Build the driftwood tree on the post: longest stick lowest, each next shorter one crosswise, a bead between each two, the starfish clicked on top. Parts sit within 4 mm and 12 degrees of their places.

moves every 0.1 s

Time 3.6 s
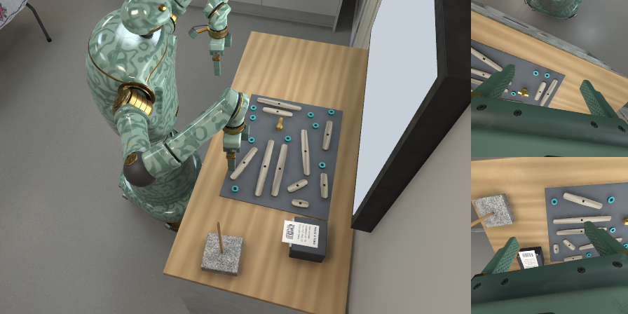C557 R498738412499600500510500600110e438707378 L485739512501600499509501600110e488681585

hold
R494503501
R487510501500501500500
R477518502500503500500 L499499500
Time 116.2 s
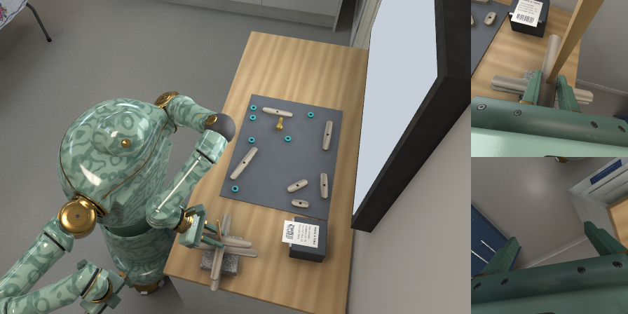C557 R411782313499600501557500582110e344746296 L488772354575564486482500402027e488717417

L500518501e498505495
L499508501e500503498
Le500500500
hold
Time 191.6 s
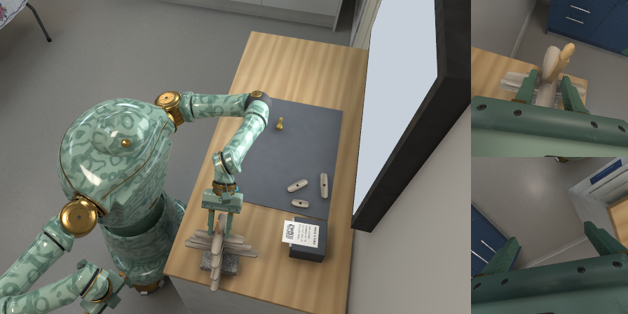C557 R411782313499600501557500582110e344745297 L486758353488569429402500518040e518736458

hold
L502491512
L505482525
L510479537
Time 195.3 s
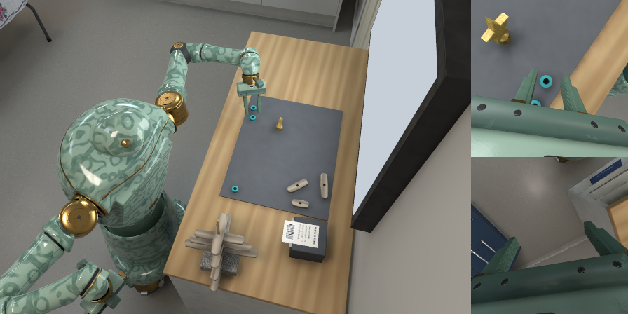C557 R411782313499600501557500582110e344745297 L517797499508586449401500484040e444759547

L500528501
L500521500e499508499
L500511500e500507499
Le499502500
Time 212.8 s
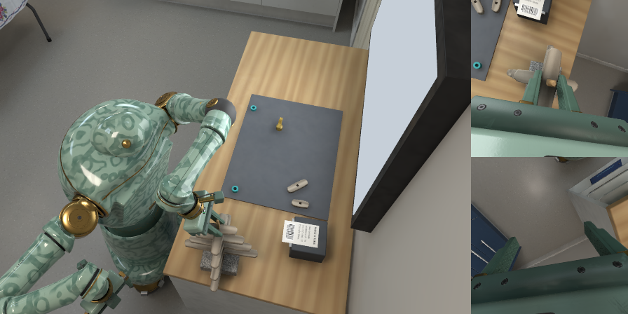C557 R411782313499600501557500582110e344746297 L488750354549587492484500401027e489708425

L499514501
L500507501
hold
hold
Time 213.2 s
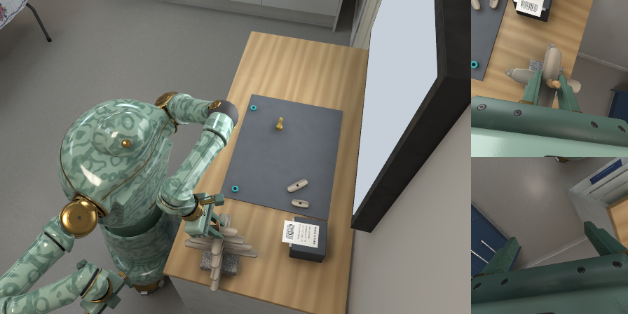C557 R411782313499600501557500582110e344746297 L488753354549587492484500401027e490710425

L499500500500500500514
hold
hold
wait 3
L489491502
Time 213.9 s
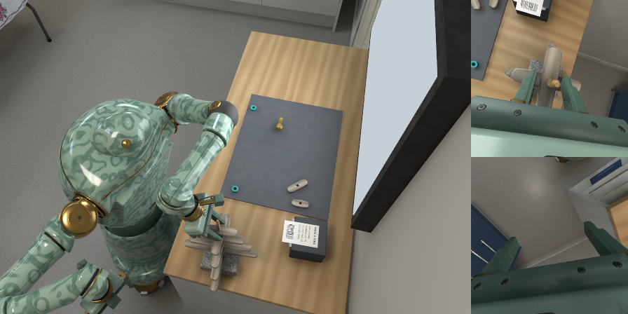C557 R411782313499600501557500582110e344746297 L488753354549587492484500401041e490710425

L478483507
L480479521500501500500
L491481534500502500500
L507488544500504501500e522493537
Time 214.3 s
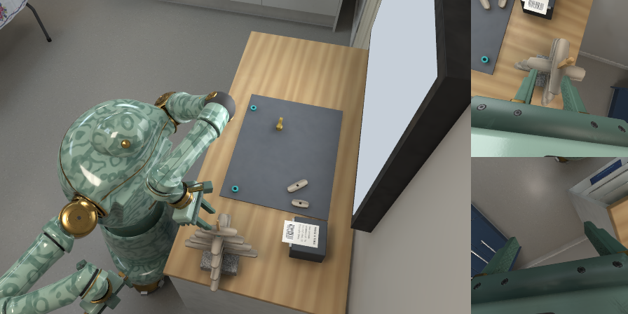C557 R411782313499600501557500582110e344746297 L481746362549587491482500402041e489704431

L519495548501506502500e531501546
L525500550501509502500e533507552
L526502550501511502500
L525503550502512503500
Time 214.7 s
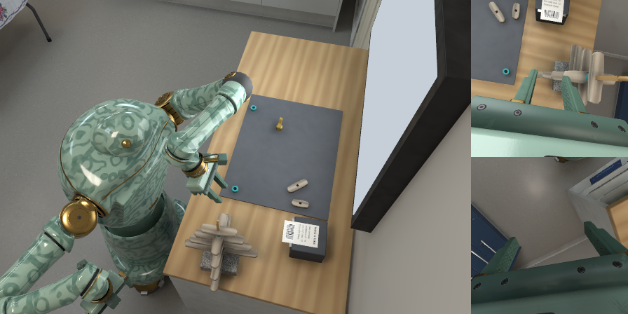C557 R412782313499600501557500582110e344746297 L490745382546588485470499405041e503706452

L524504550502513503500
L523505550502513503500
L522506551501512502500
L521507551501512502500
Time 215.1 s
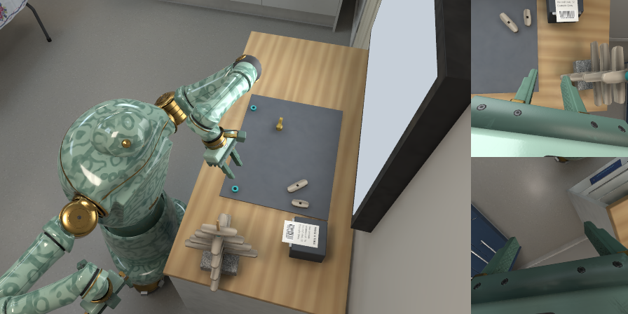C557 R412782313499600501557500582110e344746297 L500746403539589478452499412041e510714479

L519508552502512502500
L518510552502513502500
L516511552502513502500
L515512552502512502500
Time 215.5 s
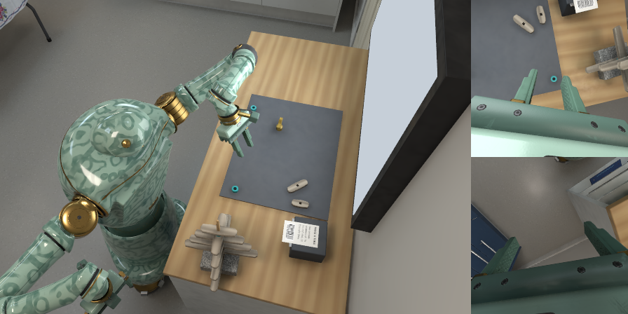C557 R411782313499600501557500582110e344746297 L508751425533591473437500423041e506726506

L514513553503512502500
L513514553503513502500
L512515553502513502500
L510517553502512502500
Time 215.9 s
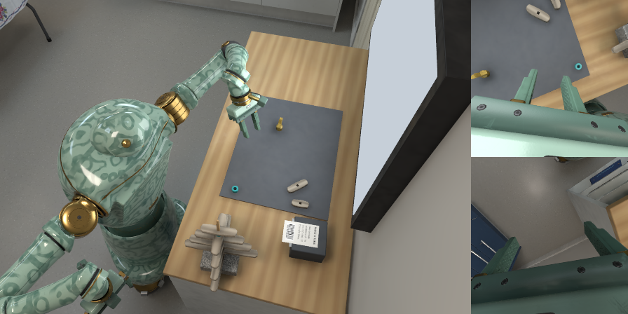C557 R411782313499600501557500582110e344746297 L514756447525592470423500436041e494741527

L508518553503512502500
L507519553503513502500
L506520552503513502500
L505521553503513501500
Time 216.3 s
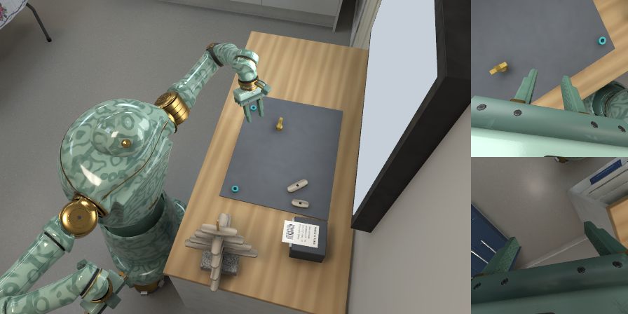C557 R411782313499600501557500582110e344746297 L518764469517593469413500451041e479754538

L503521553503513501500e466521515
L502522552503512501500e467517513
L501524552503512501500e467512510
L499526552503512501500e467507508
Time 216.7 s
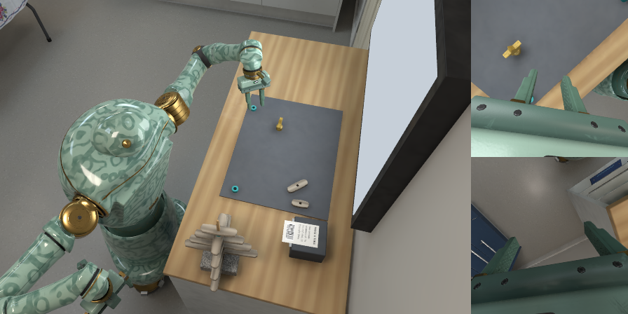C557 R412782313499600501557500582110e344745297 L519774491510595469405500469041e464761544

L499528551503512501500e469503507
L499530544502509501500e473502505
L499532537502507501500e478504503
L499530526
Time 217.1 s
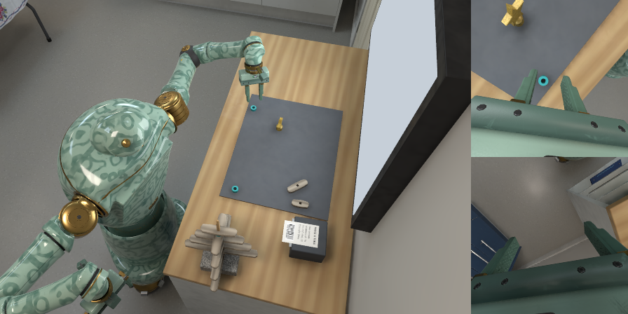C557 R411782313499600501557500582110e344746297 L519786509505595470402500482041e453763546

L499525514
L499514505501500499500
L499505502
hold
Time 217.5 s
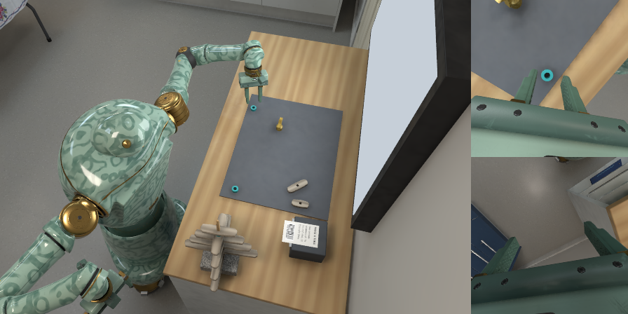C557 R411782313499600501557500582110e344746297 L518793513505596471401500484041e449764546

hold
L500513500500500500496
L500526501
L499529501e495511499
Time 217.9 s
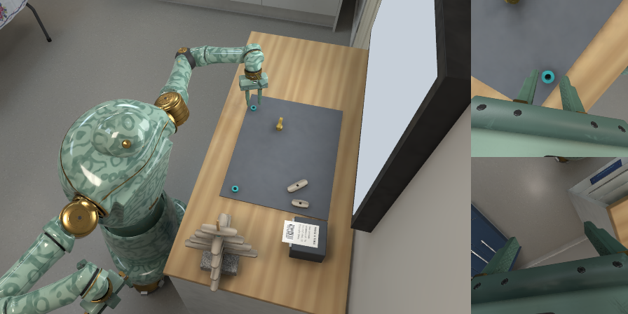C557 R411782313499600501557500582110e344746297 L519799513505596471401500484037e448766546

L499522500e496510499
L499512500e498506499
L500504500500500500500
hold
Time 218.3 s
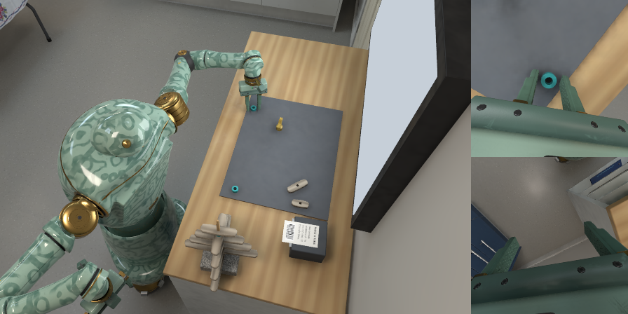C557 R411782313499600501557500582110e344746297 L519805513505596471401500484037e447769546

hold
L499499500500500500464
hold
hold
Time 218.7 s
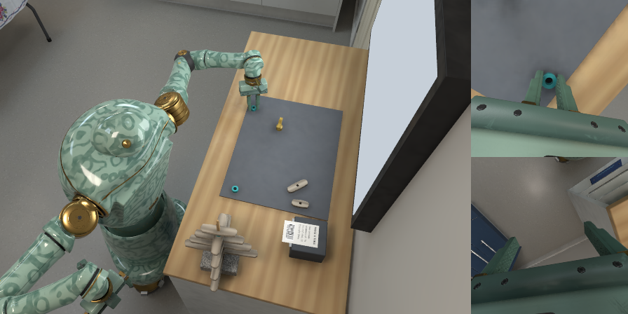C557 R411782313499600501557500582110e344746297 L519805513505596471401500484022e447769546

hold
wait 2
L499486497
L499472492
L497464481500501500500e511490501
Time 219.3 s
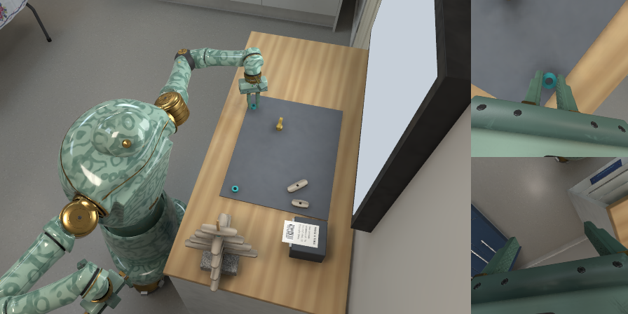C557 R411782313499600501557500582110e344746297 L518799511505596471401500484023e448766546

L494463470500503500500e518493499
L492466460500505500500e524494497
L491471455499507500500e526493496
L490475451499508501500e531492495
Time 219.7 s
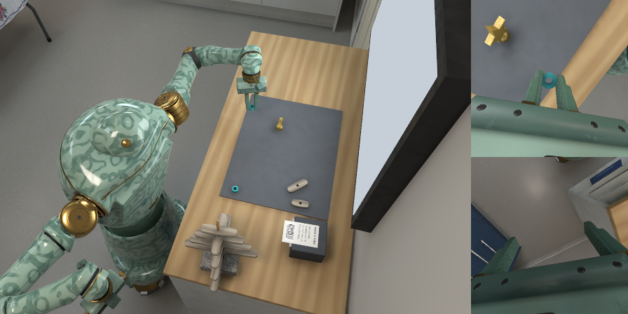C557 R411782313499600501557500582110e344746297 L516787498504596472401501489023e457763545

L489476450499509501500e535490492
L489477450499509500500e537487490
L490477450499509500500e539483487
L490478450499509500500e541479483
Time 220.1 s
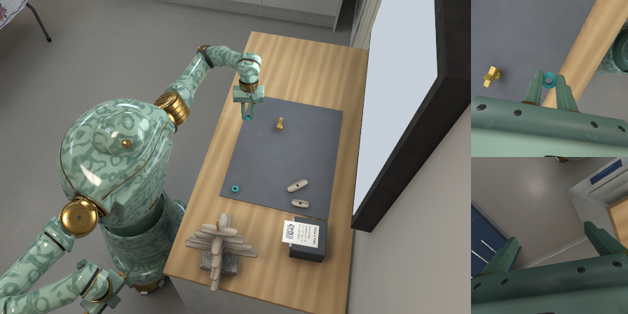C557 R411782313499600501557500582110e344746297 L510775474499596472400500503023e473758541

L490478450499509500500
L489477449499509500500
L489477449499509500500
L490477449499509501500
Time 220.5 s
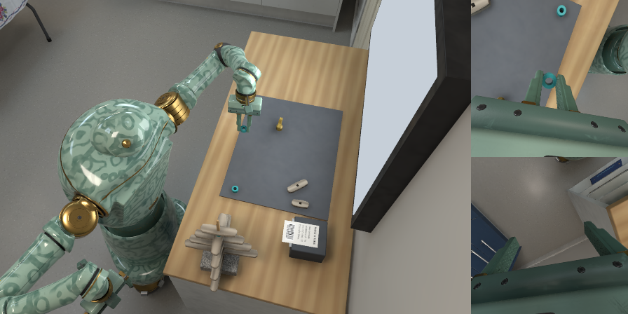C557 R411782313499600501557500582110e344746297 L506766453496596472401500516023e491746531

L491477449499509501500e533468464
L490477449498509500500
L490477450498509500500
L490478450499509500500
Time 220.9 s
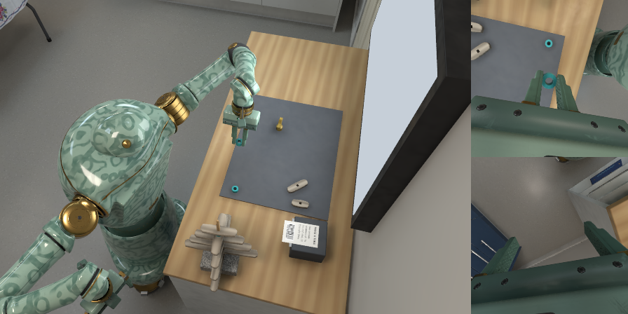C557 R411782313499600501557500582110e344746297 L501756432492596473404500529023e504733513

L490478449499509500500
L490477448499509500500
L490477449499509500500
L490477449499509500500
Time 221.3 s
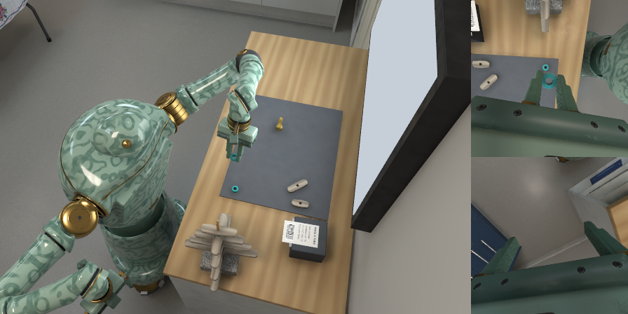C557 R411782313499600501557500582110e344746297 L497747411488596475409500542023e511722491

L491477449498509500500e501478449
L491477449498509500500e496478450
L490477450499509500500
L490478449499509500500
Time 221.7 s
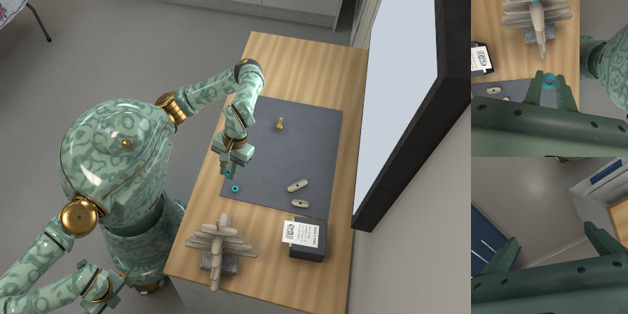C557 R411782313499600501557500582110e344746297 L492737390484596476416499554023e509713469

L491478448499508500500
L491480448499507500500
L491484448499506499500
L491492450
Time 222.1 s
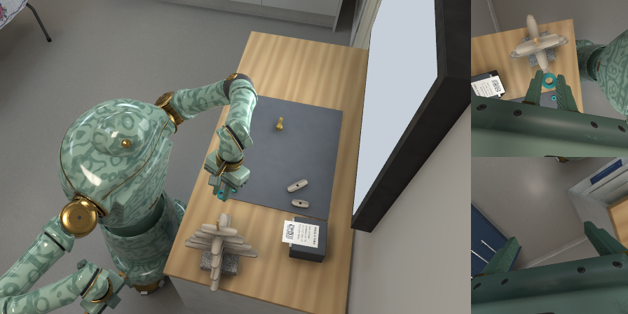C557 R411782313499600501557500582110e344746297 L488729368481596479422499563023e501706446

L492499455498501499500
L495507468
L498512481
L500509491499500500500
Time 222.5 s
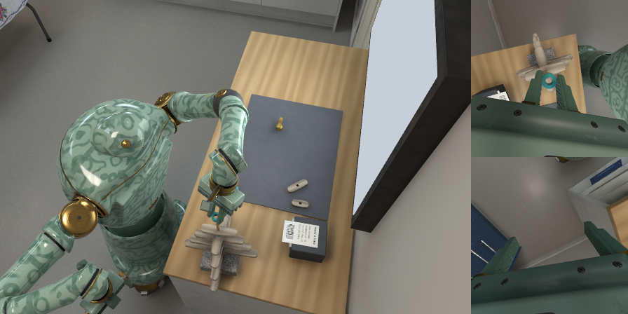C557 R411782313499600501557500582110e344746297 L485732354482596478423500564023e495707433

hold
hold
hold
L501502502
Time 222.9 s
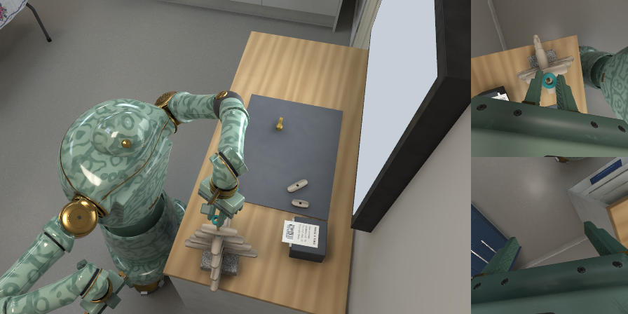C557 R411782313499600501557500582110e344746297 L485732353482596478423500564023e495708432

L502505504
L501508503
L500510502
L499508500
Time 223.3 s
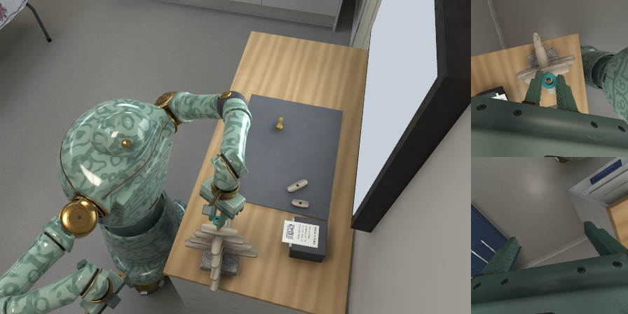C557 R411782313499600501557500582110e344746297 L485736354482596477423500564023e497710434

L500504500
L500501501
hold
L500501501
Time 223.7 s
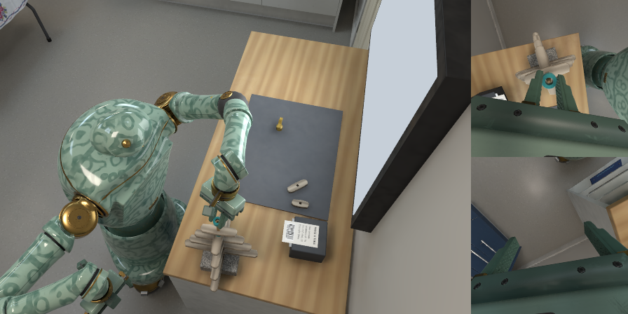C557 R411782313499600501557500582110e344746297 L485737354482596478423500564023e498710434

L500502500
hold
hold
hold
L499515501
